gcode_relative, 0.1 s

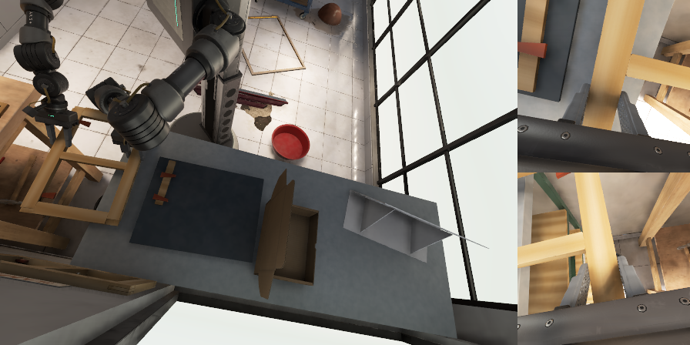R 643 97 914, 42 45 -79, 73 -68 1, 40. L 452 273 911, 17 19 -97, 73 -68 -1, 40. Base. Camera 469 777 1803, -39 -20 -90, -78 58 21

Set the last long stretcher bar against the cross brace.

T1 G91 G1 X0.0 Y0.0 Z0.0 A0.0 B0.0 C0.0 S0.0
T2 G91 G1 X0.0 Y0.0 Z0.0 A0.0 B0.0 C0.0 S0.0
M100 (base) -0.1 0.0 0.3
